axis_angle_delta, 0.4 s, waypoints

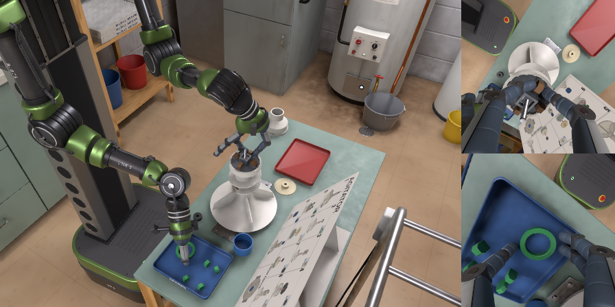R 463 -236 761, -1 1 -100, -55 83 1, 65, tips 0 -42 145, 12 41 147, -12 40 147. L 563 12 983, 0 0 -100, 89 45 0, 53, tips 0 15 145, 12 -12 146, -12 -98 132. Base. Camera 814 -680 1722, -29 64 -71, 91 41 0

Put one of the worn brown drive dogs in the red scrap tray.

right position: 0.0 0.0 0.0; gripper: 6.5; thumb: 0.0 0.0 0.0; index: 0.0 0.0 0.0; middle: 0.0 -0.1 0.0
left position: 0.0 0.0 0.0; gripper: 3.5; thumb: 0.0 -0.9 -0.4; index: 0.0 0.7 -0.3; middle: 0.0 -0.5 -0.4
base: 0.0 0.0 0.0
